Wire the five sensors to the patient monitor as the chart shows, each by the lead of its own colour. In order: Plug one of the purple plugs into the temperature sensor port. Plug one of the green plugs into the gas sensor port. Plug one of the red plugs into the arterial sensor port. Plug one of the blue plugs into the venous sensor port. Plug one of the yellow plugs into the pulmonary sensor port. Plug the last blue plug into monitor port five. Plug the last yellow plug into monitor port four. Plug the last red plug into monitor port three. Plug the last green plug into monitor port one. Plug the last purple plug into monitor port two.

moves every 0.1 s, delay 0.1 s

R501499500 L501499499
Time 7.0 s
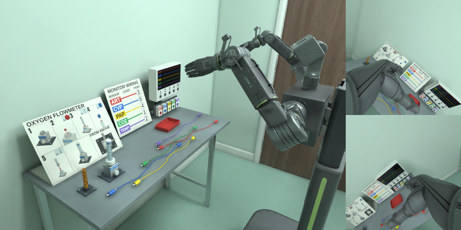C523 R597563646422534447461540583081t513490603i518589604m503590605r489590602l476588586e701586647 L525554506492532594597479515081t513510603i518411604m503411605r489410602l476412586e586587424

R501498499 L501498500
R501495499e500495500 L501495500e500495500
R501489499e500490500 L502489500e500489500
R501483500e500483500 L502482499e501483500
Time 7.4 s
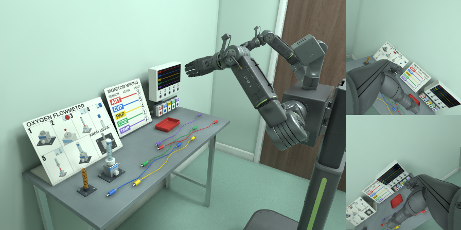C523 R597562646422534447461540583081t513490603i518589604m503590605r489590602l476588586e701585647 L525554506492532594597479515081t513510603i518411604m503411605r489410602l476412586e586587425

R502477500e499479500 L502477499e499479501
R502472499e498475500 L501471499e497475502
R501469499e498473500 L501469500e497473502
R501470499e498473500 L501471500e498473501
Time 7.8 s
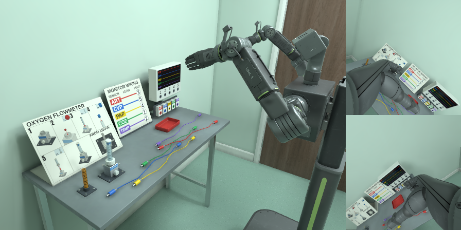C523 R597555646422534447461540583081t513490603i518589604m503590605r489590602l476588586e700579647 L525546506492532594597479515081t513510603i518411604m503411605r489410602l476412586e586581425

R501472500e499474500 L501473500e499474500
R502473500e500474500 L501473499e499474500
R502473500e500473500 L501473499e500474500
R502474500e501474500 L502474499e500474500
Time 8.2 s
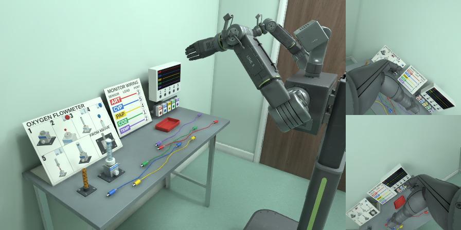C523 R597546646422534447461540583081t513490603i518589604m503590605r489590602l476588586e700570647 L525538506492532594597479515081t513510603i518411604m503411605r489410602l476412586e585571425

R501473500e500474500 L502473500e500474500
R501474499e500474500 L502474500e500474500
R501474499e500474500 L501474500e500474500
R501474499e500474500 L501473499e499474500
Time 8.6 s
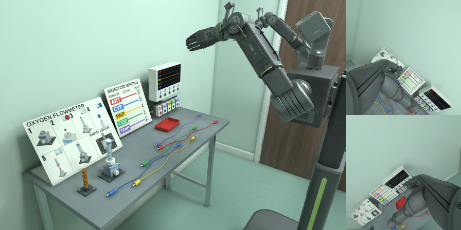C523 R597536646422534447461540583081t513490603i518589604m503590605r489590602l476588586e700561647 L525528506492532594597479515081t513510603i518411604m503411605r489410602l476412586e585563425

R502472500e500473500 L501472499e499473500
R502471500e499472500 L501471499e499472500
R502471500e500472500 L502471500e500472500
R501474499e500473500 L502473500e500473500
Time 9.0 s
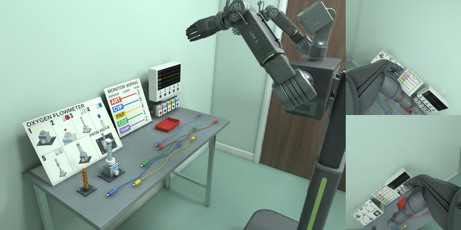C523 R597527646422534447461540583081t513490603i518589604m503590605r489590602l476588586e700552647 L525519506492532594597479515081t513510603i518411604m503411605r489410602l476412586e585554425

R501474499e500474500 L502474500e500474500
R501475499e500475500 L501475499e500475500
R501474500e499475500 L501474499e500475500
R501475500e500476500 L501475499e500475500
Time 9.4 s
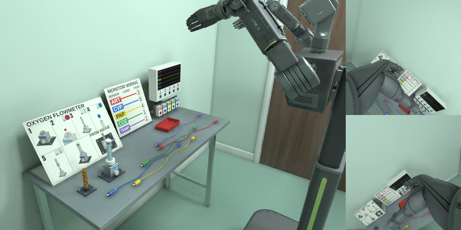C523 R597520646422534447461540583081t513490603i518589604m503590605r489590602l476588586e700543647 L525511506492532594597479515081t513510603i518411604m503411605r489410602l476412586e585545425

R502474500e500475500 L502474499e500475500
R502474499e500475500 L502474499e500475500
R502475499e500475500 L502475500e500475500
R501478499e501477500 L501478500e501477499
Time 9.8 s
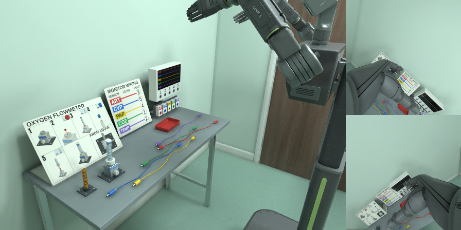C523 R597510646422534447461540583081t513490603i518589604m503590605r489590602l476588586e700535647 L525501506492532594597479515081t513510603i518411604m503411605r489410602l476412586e586536425

R501483500e502480500 L501483500e502479498
R501489500e502486501 L501489499e502486499
hold
hold
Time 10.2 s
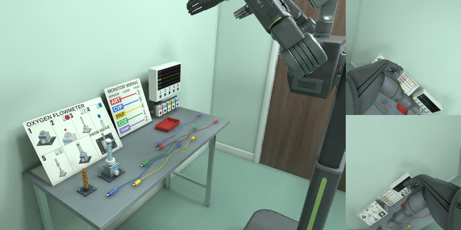C523 R597505647422534447461540583081t513490603i518589604m503590605r489590602l476588586e701528647 L525497506492532594597479515081t513510603i518411604m503411605r489410602l476412586e586529425

hold
hold
B502498500
B507494500
L502499501 B515487500
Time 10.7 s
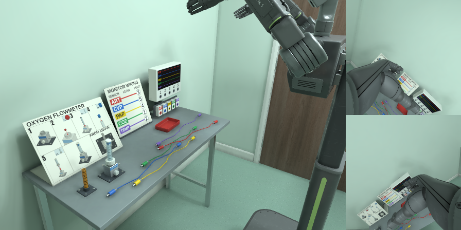C523 R597505647422534447461540583081t513490603i518589604m503590605r489590602l476588586e701527648 L525496506492532595597479515081t513510603i518411604m503411605r489410602l476412586e586529425

B523480500
B530473500
B536467500
B541463500
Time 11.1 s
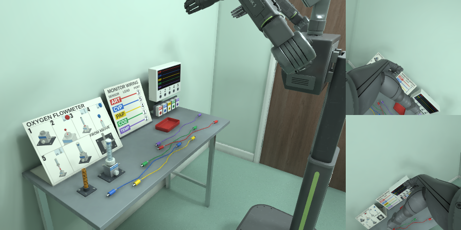C523 R594505660422534447461539583081t513490603i518589604m503590605r489590602l476588586e699527659 L522496520492532595597479515081t513510603i518411604m503411605r489410602l476412586e584529437

B545459499
B548456499
B550455500
B551455500
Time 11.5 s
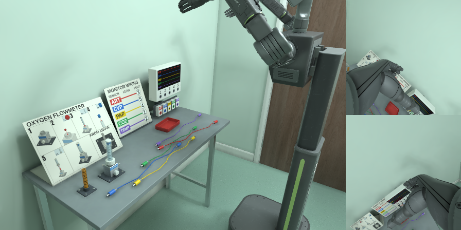C523 R590505684422534447461540583081t513490603i518589604m503590605r489590602l476588586e694527685 L518496544492532595597479515081t513510603i518411604m503411605r489410602l476412586e579529462

B550455500
B548457500
B544460500
B540464500
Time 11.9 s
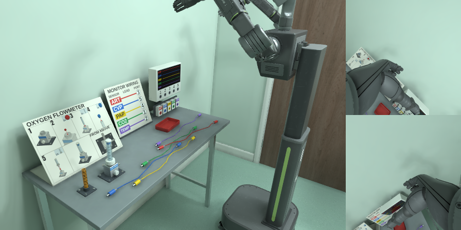C523 R584505717422534447461540583081t513490603i518589604m503590605r489590602l476588586e689527713 L512496577492532594597479515081t513510603i518411604m503411605r489410602l476412586e574529490

B535469500
B528475500
B521481499
B514488500
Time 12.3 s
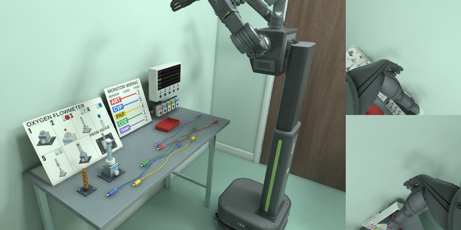C523 R581505735422534447461540583081t513490603i518589604m503590605r489590602l476588586e686527733 L509496596492532594597479515081t513510603i518411604m503411605r489410602l476412586e571529511

B506494500
hold
hold
hold
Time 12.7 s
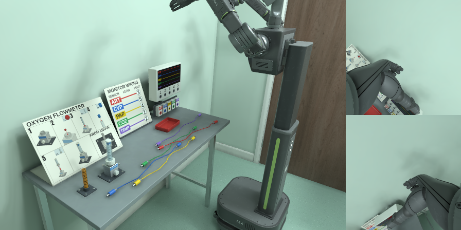C523 R581505738422534447461540583081t513490603i518589604m503590605r489590602l476588586e685527738 L509496598492532594597479515081t513510603i518411604m503411605r489410602l476412586e570529515

hold
hold
hold
hold
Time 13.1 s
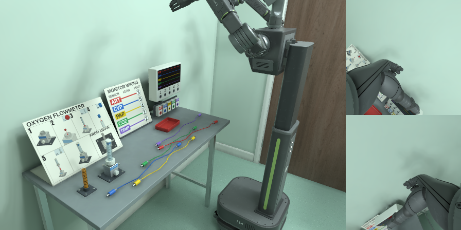C523 R580505738422534447461540583081t513490603i518589604m503590605r489590602l476588586e685527738 L508496598492532594597479515081t513510603i518411604m503411605r489410602l476412586e570529516

hold
hold
hold
hold
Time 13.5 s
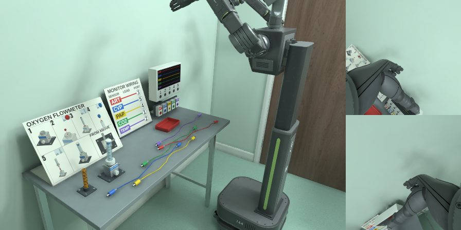C523 R581505738422534447461540583081t513490603i518589604m503590605r489590602l476588586e685527738 L509496598492532595597479515081t513510603i518411604m503411605r489410602l476412586e570529516

hold
hold
Li499500500m500510501r500506501l500501500
Li497500500m500537490r500528499l501515506
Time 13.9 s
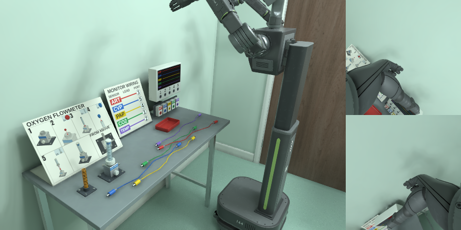C523 R580505738422534447461540583081t513490603i518589604m503590605r489590602l476588586e685527738 L508496598492532594597479515081t513510603i518411604m503411605r489410602l476412586e570529516

Li496500500m501549469r501551479l504541500
Li496500500m502535462r502546457l506552478
Lm501515472r499523460l504535462
Lr501505479l502512468
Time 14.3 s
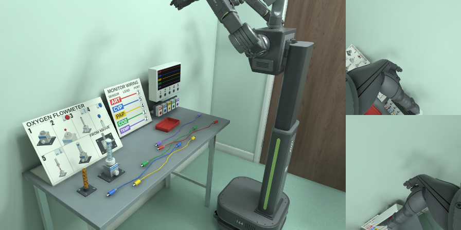C523 R581505738422534447461540583081t513490603i518589604m503590605r489590602l476588586e685527738 L508496598492532595597479515062t513510603i513411604m505461572r490466571l482464576e570529516

Lm500502494l500499485
Lr501500498l500500495
L502503500t500495501i500509501r500500496l500500497
L502510503499499500500t500490501i500515501
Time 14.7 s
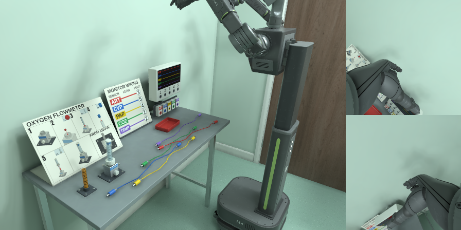C523 R580505738422534447461540583081t513490603i518589604m503590605r489590602l476588586e685527738 L508496598492532594597479515060t513510603i513412604m505464563r492466558l482467552e570529516

L502522507498498500500t500488501i500515501
L502537512496497500500t500487500i500513500
L502552518494497499500t500488500i500513500
L503564522492497499500t500488500i500512500
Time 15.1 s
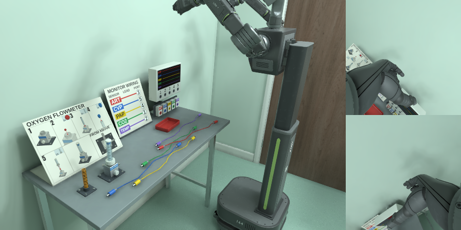C523 R580505738422534447461540583081t513490603i518589604m503590605r489590602l476588586e685527738 L508505601490534593596480518035t513495605i513431605m505464563r491467556l482467550e572529514

L504571524491497499500t500489500i500505500
L506574525490498500500t500490500i500505500m500499500
L507575526489500500500t500498499i500506499
L508575526489501501500t501484496i503521494m500500498r500500498l500500498
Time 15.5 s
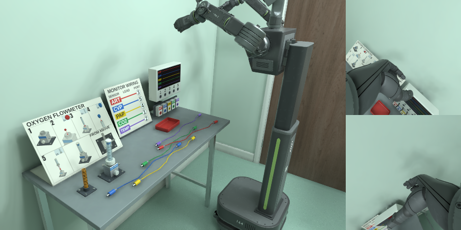C523 R581505738422534447461540583081t513490603i518589604m503590605r489590602l476588586e685527738 L509529609487544589596481523018t513482605i513440605m505464562r491467556l482467550e575528513

L509575526489502501500t500498500i500501500m501500500r500499500l501500500
L510575526488504502500t501490498i501507498m500500499r500500499l501500500
L511575526488505502500t499505502i498490503m500500501r500500501l500500501
L512574526488507502500
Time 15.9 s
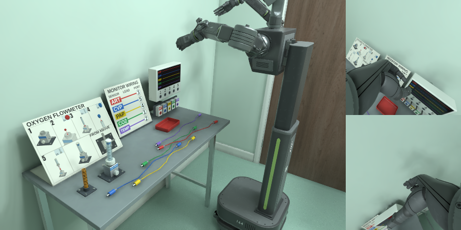C523 R581505738422534447461540583081t513490603i518589604m503590605r489590602l476588586e685527738 L512554618489555583596486522005t513474603i514450603m505464562r491466555l482467550e569529516

L513573526488508503500
L514573526488509503500t500502500
L515573526489511503500
L517573526489512503500
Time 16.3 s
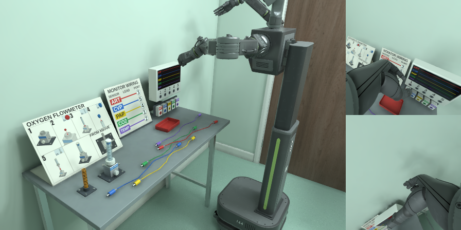C523 R581505738422534447461540583081t513490603i518589604m503590605r489590602l476588586e685527738 L516580626495566575599491514014t513479605i513442606m505464562r492466556l482467550e556540522

L518573526490513504500
L519573527490515504500
L521573526491516504500
L522573526491518503500
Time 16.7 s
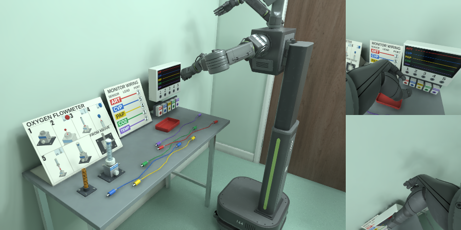C523 R581505738422534447461540583081t513490603i518589604m503590605r489590602l476588586e685527738 L521602634502573569600496502014t513480604i513442606m505464562r492466556l482467550e548556530

L523572526492519503500e494546527
L524572526493520503500e496544528
L526571526495522503500e499541528
L527571525496523502500e501540529
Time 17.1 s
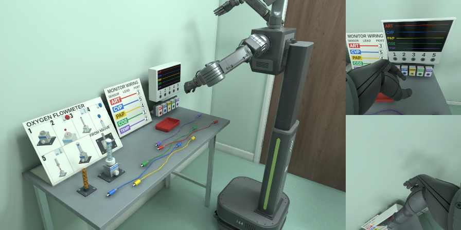C523 R581505738422534447461540583081t513490603i518589604m503590605r489590602l476588586e685527738 L529630644515580559597499478014t513480604i513442606m505464562r492466556l482467550e545572539

L527569525497523502500e503538530
L526566524498522502500e503535532
L524558521498519502500e504531531
L520548518499515501500
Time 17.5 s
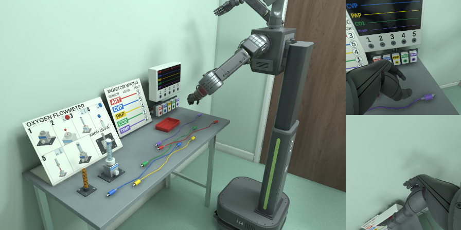C523 R581505738422534447461540583081t513490603i518589604m503590605r489590602l476588586e685527738 L538653652527582550588500453014t513480604i513442606m505464562r492466556l482467550e546586549

L514535514499510501500
L509522509
L505512505
hold
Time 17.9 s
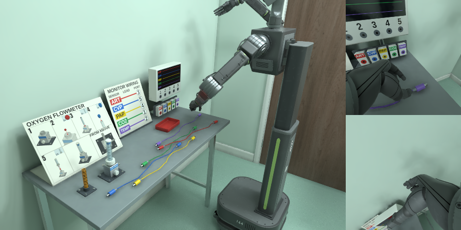C523 R581505738422534447461540583081t513490603i518589604m503590605r489590602l476588586e685527738 L543665657532583546582500443014t513480604i513442606m505464562r492466556l482467550e548593557

hold
hold
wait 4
L501498498
hold
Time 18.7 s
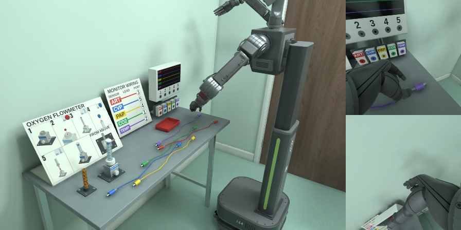C523 R581505738422534447461540583081t513490603i518589604m503590605r489590602l476588586e685527738 L544665657532583546582500443014t513480604i513442606m505464562r492466556l482467550e548594558

hold
hold
L501503502
L502507506
L505513511
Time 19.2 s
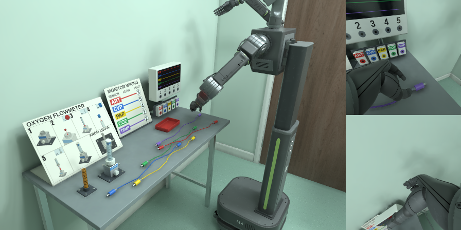C523 R581505738422534447461540583081t513490603i518589604m503590605r489590602l476588586e685527738 L544665657532583546582500443014t513480604i513442606m505464562r492466556l482467550e548594557

L506518516500499500500
L507522517
L508523516
L508521512
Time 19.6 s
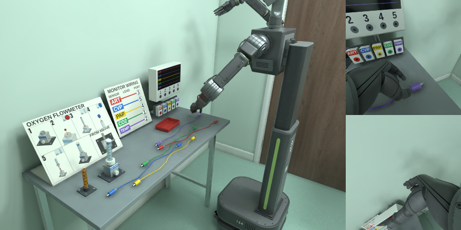C523 R581505738422534447461540583081t513490603i518589604m503590605r489590602l476588586e685527738 L545671662532583546583500444014t513480604i513442606m505464562r492466556l482467550e551599563

L506518508
L504515505
L503512502
L501508500
